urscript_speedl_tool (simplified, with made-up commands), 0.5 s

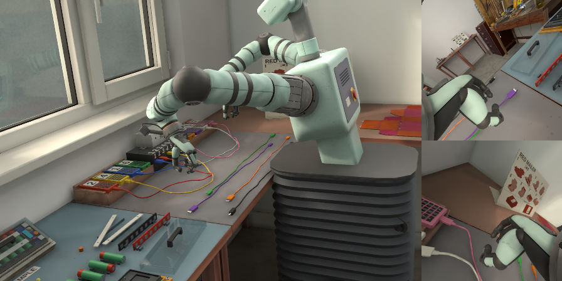R 43 498 1857, -10 99 9, 70 1 71, 9, tips 15 24 90, 15 55 91, 5 36 63. L -115 482 1232, -9 99 -14, -83 0 56, 9, tips 14 -24 90, 14 -55 92, 5 -36 63. Base. Camera 573, -2 30 95, 100 8 0

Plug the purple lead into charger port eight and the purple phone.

right: speedl(in_tool([-0.121, -0.016, -0.014, -0.09, 0.03, 0.69]), a=5)
right: rq_move(225)
right: set_thumb([0.000, 0.000, 0.000])
right: set_index([0.000, 0.000, 0.000])
right: set_middle([0.000, 0.000, 0.000])
left: speedl(in_tool([0.005, -0.025, 0.019, 0.00, 0.00, -0.05]), a=5)
left: rq_move(227)
left: set_thumb([0.000, 0.000, 0.000])
left: set_index([0.000, 0.000, 0.000])
left: set_middle([0.000, 0.000, 0.000])
set_base([0.000, 0.000, 0.000])
